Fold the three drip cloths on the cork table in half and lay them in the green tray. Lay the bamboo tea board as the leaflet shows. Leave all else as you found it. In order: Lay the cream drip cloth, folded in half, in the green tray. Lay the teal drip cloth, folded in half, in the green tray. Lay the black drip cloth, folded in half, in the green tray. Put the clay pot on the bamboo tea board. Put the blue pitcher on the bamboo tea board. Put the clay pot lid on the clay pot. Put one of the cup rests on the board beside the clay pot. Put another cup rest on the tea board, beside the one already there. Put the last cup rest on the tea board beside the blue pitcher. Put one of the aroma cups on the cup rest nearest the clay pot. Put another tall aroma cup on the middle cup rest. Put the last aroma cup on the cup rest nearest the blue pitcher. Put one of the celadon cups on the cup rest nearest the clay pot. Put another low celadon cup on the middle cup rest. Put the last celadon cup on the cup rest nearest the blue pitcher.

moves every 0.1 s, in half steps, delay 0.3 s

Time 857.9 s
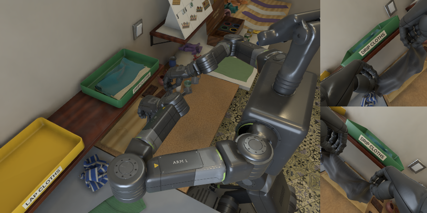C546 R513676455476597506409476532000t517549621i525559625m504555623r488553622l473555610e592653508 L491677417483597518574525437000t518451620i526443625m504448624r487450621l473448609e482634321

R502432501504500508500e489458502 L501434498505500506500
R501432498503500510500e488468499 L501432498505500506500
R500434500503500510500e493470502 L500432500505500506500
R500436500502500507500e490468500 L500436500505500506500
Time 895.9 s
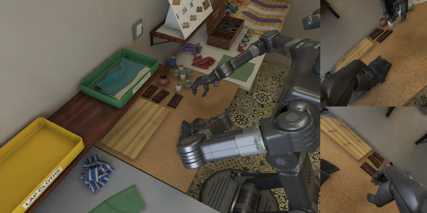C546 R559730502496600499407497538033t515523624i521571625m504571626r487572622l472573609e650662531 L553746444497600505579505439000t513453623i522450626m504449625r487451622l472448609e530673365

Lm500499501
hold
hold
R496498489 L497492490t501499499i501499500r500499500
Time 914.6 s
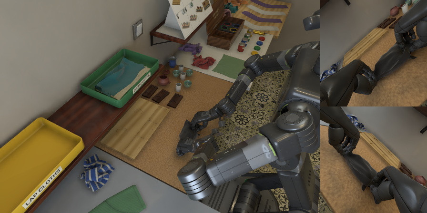C546 R554753454489599496402490518000t517547620i518562626m504558625r487553622l472555609e631686511 L534753419497600508578508438000t516453621i517440626m504447623r487449622l472448610e530667336

R499468502500502500500 L500470500
R500468500l500499500 L500468503
R499470502501504498500i502477491r500499500 L498468503
R498470503503504500500 L496470502
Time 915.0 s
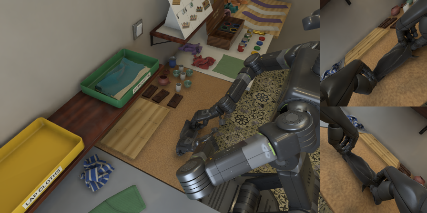C546 R554750454490599496402491518000t517547620i518561626m504557625r487553622l472555609e631685512 L534750418497600507579507438000t516453621i516440626m504446624r487449622l472448610e529665336

R496470505503504500500t502523487i499477491m501490495e488486506 L493470502
R496470505502504501500l500499500 L492470504
R495470506500504500500 L492470504e492478501
R496470505501504498500 L494470505
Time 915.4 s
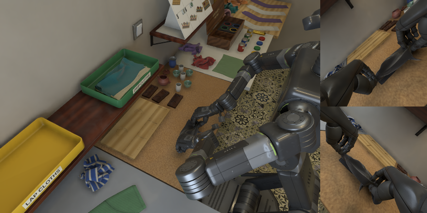C546 R553744454490600498403491520000t520547620i527559626m503557625r487552622l472554609e630684513 L533744419497600507579507439000t516453621i516440626m504446624r487450622l472448610e528662335

R495470506501504498500 L495472504
R496470505 L495470504
R496470505500504500500 L493470502500502500500
R496470505 L495470504
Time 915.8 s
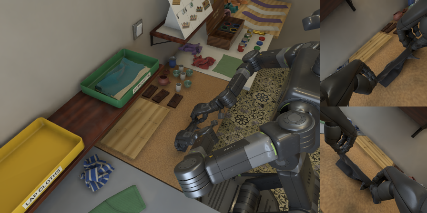C546 R552739456491600499403491523000t517548620i518561626m503554624r487552622l472553609e628681514 L531739420497600507578507438000t516453621i516440626m504446624r487450622l472448610e527658334

R496472505500504500500 L493472502
R496470505 L495470504499502502500
R496470505500504500500e488484506 L495470504
R495470506500504500500 L495470504
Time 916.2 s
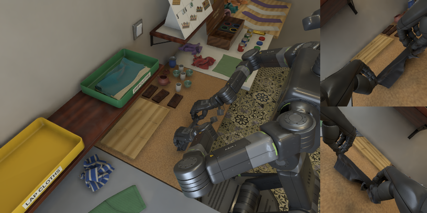C546 R551733456491600499404492525000t517548620i518561626m503554624r487552622l472553609e627680515 L530733420497600507578507438000t516453621i516440626m504446624r487450622l472448610e526655333

R495470506501504498500 L493470502500502500500
R495470506 L493470502e496478495
R495470506500504500500 L493470502e496476499
R498472506 L493472502
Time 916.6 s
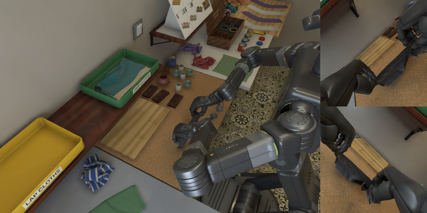C546 R550728457491600499404492528000t518548620i518561626m503554624r487552622l472553609e625677516 L528728421496600507577507437000t516453621i516440626m504446624r487450622l472448610e526652333

R497470508500504500500 L493470502500502500500
R497470508501504498500 L493470502
R495470506 L493470502499502502500
R496472505500504500500 L493472502
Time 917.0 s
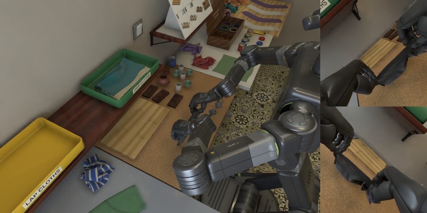C546 R549722458491600499405492529000t518548620i518561626m503554624r487552622l472553609e623675516 L527723422497600507577507436000t516453621i516440626m504446624r487450622l472448610e525648332

R495474506500504500500 L493474502
R497478508 L494478501500502500500
R500484507 L496482499
R501488506500502500500 L497488500
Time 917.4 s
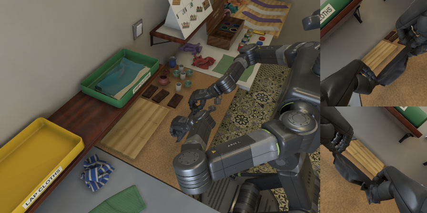C546 R547717459492600500405492532000t518548620i518561626m503554624r487552622l472553609e621673517 L525717423496600507576507435000t517453621i516440626m504446624r487450622l472448610e525645331

R502492504
hold
L500498497
hold
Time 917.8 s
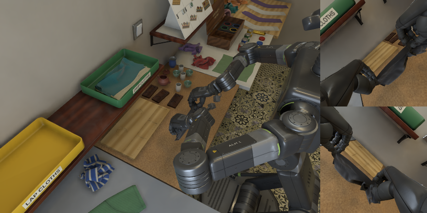C546 R546714460492600500406493533000t518548620i518561626m503554624r487552622l472553609e620671517 L525714423497600507575507434000t517453621i516440626m504446624r487450622l472448610e525643331

hold
hold
hold
hold
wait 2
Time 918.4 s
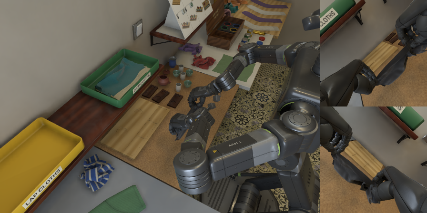C546 R546714460492600500406493533000t518548620i518561626m503554624r487552622l472553609e620671517 L524714423497600507575507434000t517453621i516440626m504446624r487450622l472448610e525642331

hold
hold
hold
hold
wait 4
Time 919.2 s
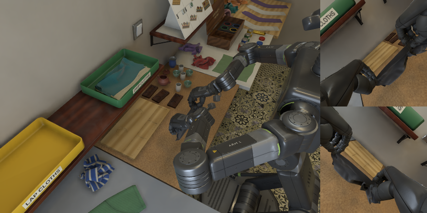C546 R546714460492600500406493533000t518548620i518561626m503554624r487552622l472553609e620671517 L524714423497600507575507434000t517453621i516440626m504446624r487450622l472448610e525642331

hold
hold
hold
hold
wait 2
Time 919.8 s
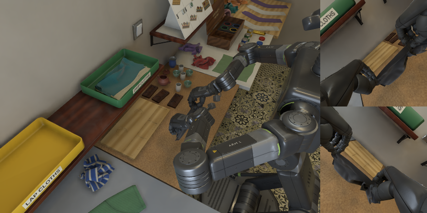C546 R546714460492600500406493533000t518548620i518561626m503554624r487552622l472553609e620671517 L524714423497600507575507434000t517453621i516440626m504446624r487450622l472448610e525642331

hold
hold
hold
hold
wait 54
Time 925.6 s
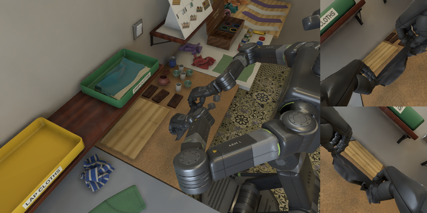C546 R546714460492600500406493533000t518548620i518561626m503554624r487552622l472553609e620671517 L524714423497600507575507434000t517453621i516440626m504446624r487450622l472448610e525642331

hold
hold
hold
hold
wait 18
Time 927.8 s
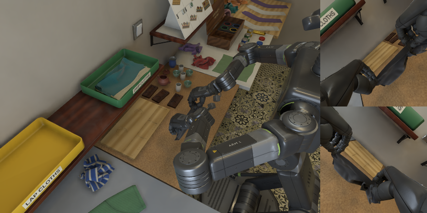C546 R546714460492600500406493533000t518548620i518561626m503554624r487552622l472553609e620671517 L524714423497600507575507434000t517453621i516440626m504446624r487450622l472448610e525642331

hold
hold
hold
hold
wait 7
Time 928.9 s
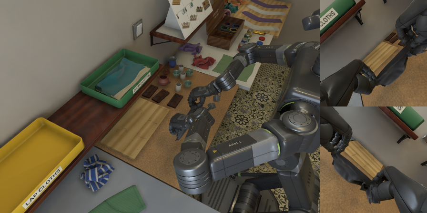C546 R546714460492600500406493533000t518548620i518561626m503554624r487552622l472553609e620671517 L524714423497600507575507434000t517453621i516440626m504446624r487450622l472448610e525642331

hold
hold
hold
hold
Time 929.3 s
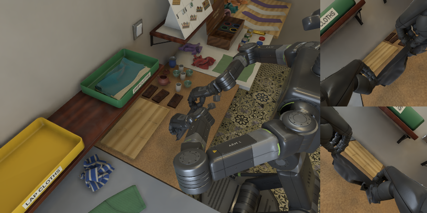C546 R546714460492600500406493533000t518548620i518561626m503554624r487552622l472553609e620671517 L524714423497600507575507434000t517453621i516440626m504446624r487450622l472448610e525642331

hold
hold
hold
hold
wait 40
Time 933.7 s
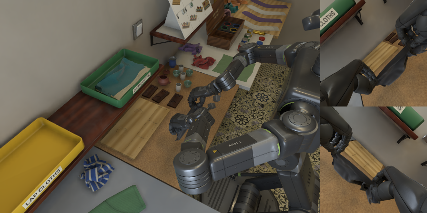C546 R546714460492600500406493533000t518548620i518561626m503554624r487552622l472553609e620671517 L524714423497600507575507434000t517453621i516440626m504446624r487450622l472448610e525642331

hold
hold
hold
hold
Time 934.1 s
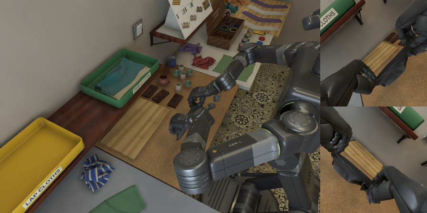C546 R546714460492600500406493533000t518548620i518561626m503554624r487552622l472553609e620671517 L524714423497600507575507434000t517453621i516440626m504446624r487449622l472448610e525642331

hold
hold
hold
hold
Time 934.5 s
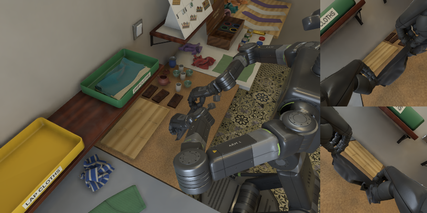C546 R546714460492600500406493533000t518548620i518561626m503554624r487552622l472553609e620671517 L524714423497600507575507434000t517453621i516440626m504446624r487450622l472448610e525642331

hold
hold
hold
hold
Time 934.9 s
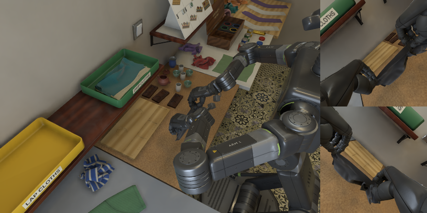C546 R546714460492600500406493533000t518548620i518561626m503554624r487552622l472553609e620671517 L524714423497600507575507434000t517453621i516440626m504446624r487450622l472448610e525642331

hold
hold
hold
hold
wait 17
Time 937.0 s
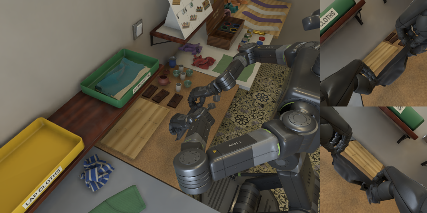C546 R546714460492600500406493533000t518548620i518561626m503554624r487552622l472553609e620671517 L524714423497600507575507434000t517453621i516440626m504446624r487450622l472448610e525642331

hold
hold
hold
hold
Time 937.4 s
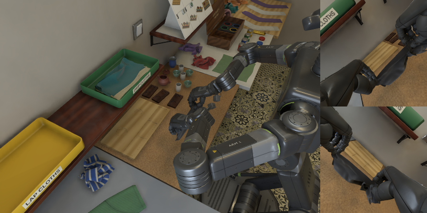C546 R546714460492600500406493533000t518548620i518561626m503554624r487552622l472553609e620671517 L524714423497600507575507434000t517453621i516440626m504446624r487450622l472448610e525642331

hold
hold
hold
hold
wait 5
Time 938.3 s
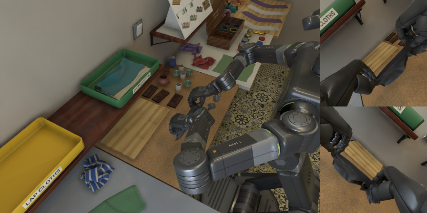C546 R546714460492600500406493533000t518548620i518561626m503554624r487552622l472553609e620671517 L524714423497600507575507434000t517453621i516440626m504446624r487450622l472448610e525642331

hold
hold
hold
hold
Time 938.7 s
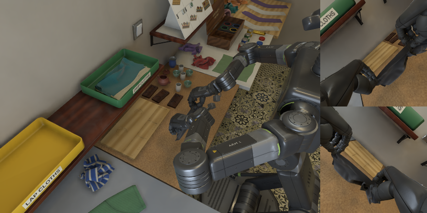C546 R546714460492600500406493533000t518548620i518561626m503554624r487552622l472553609e620671517 L524714423497600507575507434000t517453621i516440626m504446624r487450622l472448610e525642331

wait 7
Lt503475486
hold
hold
hold
hold
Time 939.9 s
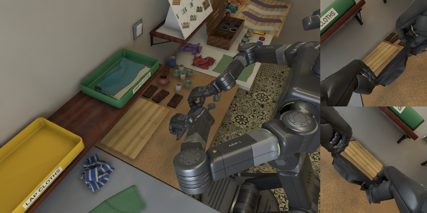C546 R546714460492600500406493533000t518548620i518561626m503554624r487552622l472553609e620671517 L524714423497600507575507434000t517453621i516440626m504446624r487450622l472448610e525642331

hold
hold
hold
hold
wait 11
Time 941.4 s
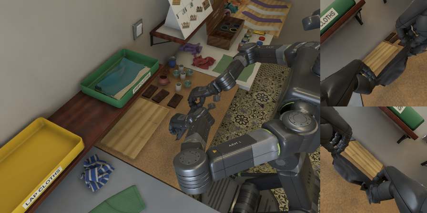C546 R546714460492600500406493533000t518548620i518561626m503554624r487552622l472553609e620671517 L524714423497600507575507434000t517453621i516440626m504446624r487450622l472448610e525642331

hold
hold
hold
hold
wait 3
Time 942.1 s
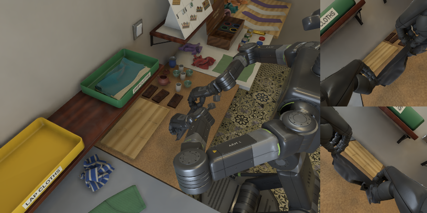C546 R546714460492600500406493533000t518548620i518561626m503554624r487552622l472553609e620671517 L524714423497600507575507434000t517453621i516440626m504446624r487450622l472448610e525642331

hold
hold
hold
hold
hold
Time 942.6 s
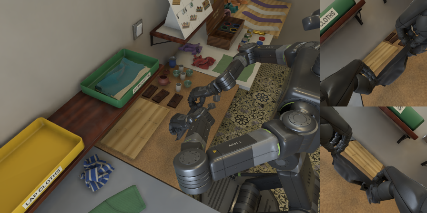C546 R546714460492600500406493533000t518548620i518561626m503554624r487552622l472553609e620671517 L524714423497600507575507434000t517453621i516440626m504446624r487450622l472448610e525642331

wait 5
R497500508 L493500502
R490502513 L487502508
R480506520 L478504513e495494514
R476508522 L472508514
R475512524 L469510514
R476514522e496494502 L472516514
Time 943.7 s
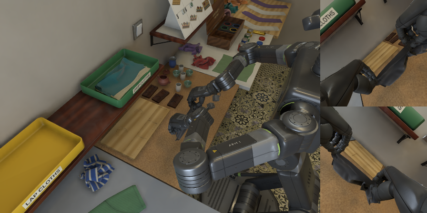C546 R545714461492600500406493533000t518548620i518561626m503554624r487552622l472553609e620671517 L523714424497600507575507434000t517453621i516440626m504446624r487450622l472448610e524643331

R480518520 L476518512
R481522518 L477524510
R484528515 L478528509
R485532514 L481532506
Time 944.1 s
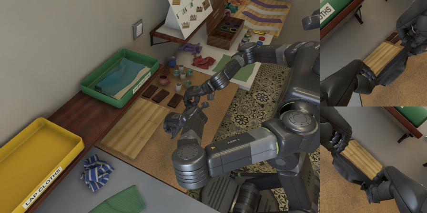C546 R540716464493600500406493533000t518548620i518561626m503554624r487552622l472553609e619671517 L518716427497600507575507434000t517453621i516440626m504446624r487450622l472448610e523642334

R490536510 L486534505
R496536509 L492536501
R504536505 L500536497e500514510
R509536502501500498500 L505536494498498499500e501514508
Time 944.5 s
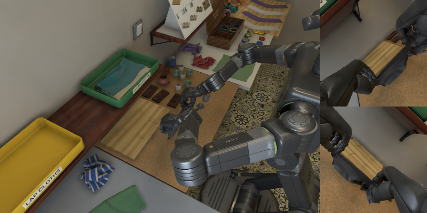C546 R536721467493600499406493533000t518548620i518561626m503554624r487552622l472553609e619672516 L514722429497600507575507434000t517453621i516440626m504446624r487450622l472448610e523645337

R514536498 L509534492
R517536498500500497500 L513536490
R519534494 L514534488497500500500
R519532494 L517534488
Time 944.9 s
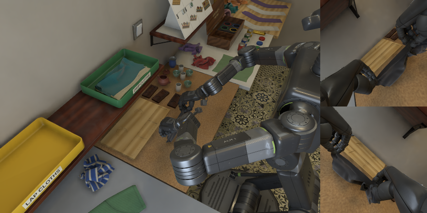C546 R535728467493600500406493533000t518548620i518561626m503554624r487552622l472553609e620675514 L513729430497600507575507434000t517453621i516440626m504446624r487450622l472448610e523648339

R522532494 L518532486
R522530494500502497500e510512497 L519530484498498499500
R526530492e508510499 L520528483
R527528490 L523528482498500499500
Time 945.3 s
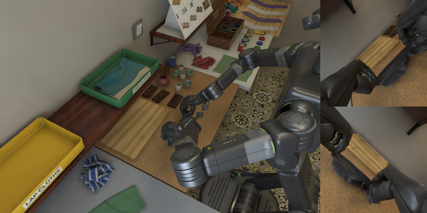C546 R538735465494600499405495532000t518548620i518561626m503554624r487552622l472553609e621678513 L516735428498600505575505434000t517453621i516440626m504446624r487450622l472448610e524652339

R527526490 L524528481
R527524490 L523524482
R530526490500500497500 L526524482498498499500e505512496
R530524490 L526522482
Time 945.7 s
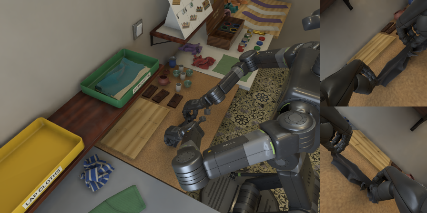C546 R542741463495600499406496533000t518548620i518561626m503554624r487552622l472553609e623680512 L520741426499600505575504434000t517453621i516440626m504446624r487450622l472448610e525656338

R531522488 L526522482498500499500
R532522487 L528522479
R532520487 L528520479497500500500
R534518488500502497500 L530518480
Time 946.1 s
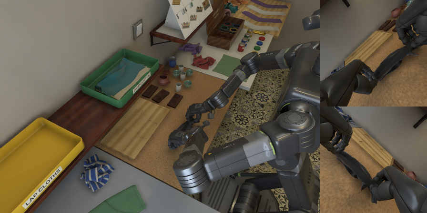C546 R547745460496600498405497533000t518548620i518561626m503554624r487552622l472553609e625683511 L525745423499600505575504434000t517453621i516440626m504446624r487450622l472448610e526659338

R534514488 L530514480497498498500
R535512486500500497500e510506500 L531512478
R531510488500500497500 L527510480
R527508490 L523508482497500500500
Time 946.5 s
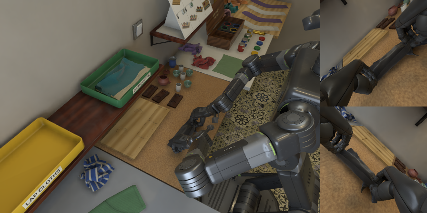C546 R552749457497600498406497533000t518548620i518561626m503554624r487552622l472553609e628686510 L530749420500600504575503434000t517453621i516440626m504446624r487450622l472448610e528662336

R523506492 L518506486
R518504496 L511504488498500499500e500498497
R510502500 L509502492
hold
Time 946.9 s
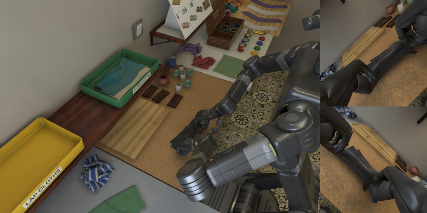C546 R558751454498600498406499533000t518548620i518561626m503554624r487552622l472553609e630687509 L536751417501600503575501434000t517454621i516440626m504446624r487450622l472448610e529664334

L501500496
R505500504
hold
hold
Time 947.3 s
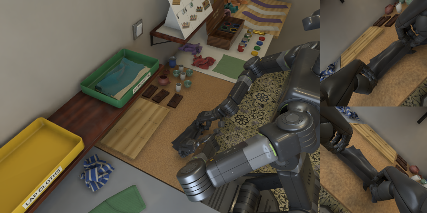C546 R560751453498600497406499533000t518548620i518561626m503554624r487552622l472553609e630688509 L538752416502600503575500434000t517454621i516440626m504446624r487450622l472448610e529664334

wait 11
Rt501520490i502478492m501494498 Li504523491
Rt500514493i502481493m501495498 Lt500483492i504521493m500505498r500499500l500499500
Rt499511495i501483494m501496499 Lt496499500i501510497m500497501r500494500l500495500
Rt497506497i498486495m501498499r500501500l500502500 Lt494512504i494502499m500491503r500492500l500491500
Rt496496502i499493498m500502500r500505500l500506500 Lt495515504i496501498m500490503r500493500l500493500
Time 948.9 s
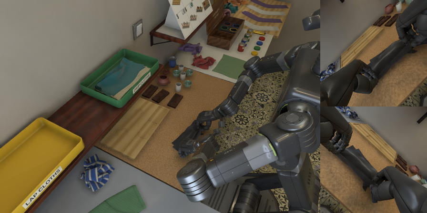C546 R560751453499600498406499533000t519548620i521561626m503554624r487552622l472553609e631688509 L537752415502600502575500434000t521452621i525440627m504450622r487449622l472448610e529664334

Rt495488504i499497499m500504501r500507500l500507500 Lt495515503m500492502r500496500l500495500
Rt496488504i500498499m500504501l500506500 Lt498507501m500497500
Rt497489502m500503500 Lt500501500
Rt499495501i500501500m500502500r500502500l500503500 Lt501501500i500497501m500498500r500497500l500497500
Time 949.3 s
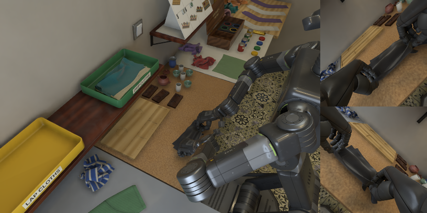C546 R560752453499600498406499533000t518545622i521560626m504556625r487555622l472557609e631688509 L537752415502600502575500434006t516463624i521442625m504442625r487442622l472440610e529664334

Rt500496500i500504500m500504500r500504500l500504500
Rm500503500 Li500497500r500497500
Lt500501500
Ri500502500m500502500r500502500l500502500 Lt500502500i500498500m500498500r500498500l500498500
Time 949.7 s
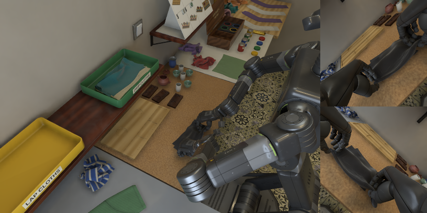C546 R560752453499600498406499533011t515533625i521559625m504560625r487559622l472562609e631688509 L537752415502600502575500434013t515467624i521440625m504439625r487439622l472437610e529664334

Rt500497500i500503500m500503500r500503500l500503500 Lt500504500i500497500m500497500r500497500l500497500
R500496500t500498500i500502500m500502500 L500494500t500502500i500498500m500498500
R500486500t500495500i500505500m500505500r500505500l500505500 L500486500t500505500i500495500m500495500r500495500l500495500
R499474502t500498500i500502500m500502500r500502500l500502500 L499476502500500503500t500502500i500498500m500498500r500498500l500498500
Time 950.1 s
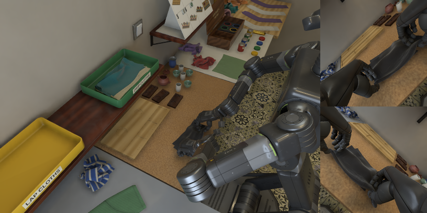C546 R560752453499600498406499533017t515531625i521563625m504563625r487563622l472565609e631688509 L537752415502600502575500434017t515469625i521437625m504437625r487437622l472435610e529664334

R499464502500500503500t500494500i500506500m500506500r500506500l500506500 L499470502t500506500i500494500m500494500r500494500l500494500
R498462503t500498500i500502500m500502500r500502500l500502500 L498466503502500501500t500502500i500499500m500499500r500499500l500499500
R500466507t500495500i500504500m500504500r500504499l501504500 L492468507502500501500t500504500i500496500m500496500r500496500l500496500
R496472515502500501500t500497500 L489472512t500503500
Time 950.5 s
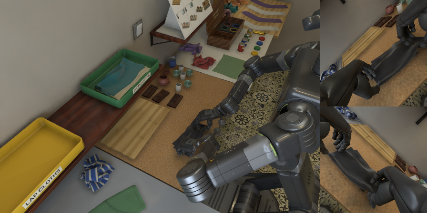C546 R560748453498600498406499533025t515527625i521567625m504567625r487567622l472569609e631688510 L537749415501600502575501434025t515473625i521433625m504433625r487433622l472430610e529663333

R496478522r500502500e502480517 L484478518500500503500
R494482528500500503500i500501500m500501500l500501500e503478520 L479482524
R494490531 L475488526502500501500i500499500m500499500
R493494532 L476494525502500501500e491492518
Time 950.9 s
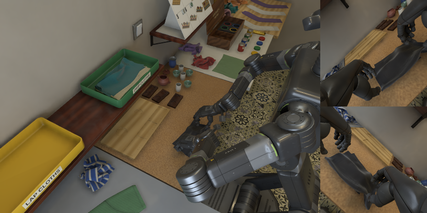C546 R559742455497600498406498533034t515522625i521571625m504571625r487572621l473574609e631686512 L535743417500600503575502434033t515477625i521429625m504429625r487428622l472426610e528661332

R493498532 L478498523e492492521
R494502531 L478500523
R494506528 L479502522
R495506524 L481502518
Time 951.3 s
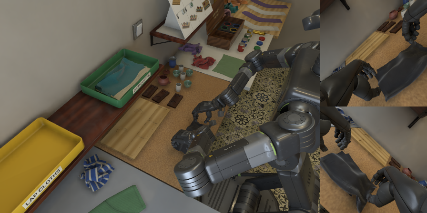C546 R557741461496600498406497533035t515522625i521572625m504572625r487572622l473574609e632682515 L530742422499600504575503434035t515478625i521428625m504428625r487428622l472426610e527659335

R496506519 L488502513
R498504516 L491502508
L496500505
hold
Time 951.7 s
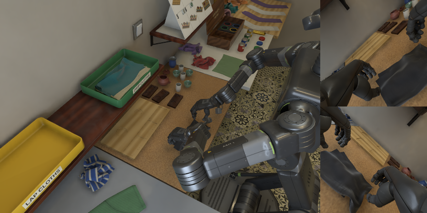C546 R556742467496600498406497533035t515522625i521572625m504572625r487572622l473574609e634680517 L526743426499600504575503434035t515478625i521428625m504428625r487428622l472426610e526659339

R501498498
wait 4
R501500498 L501498498
hold
R501498498 L501498498
L501498498
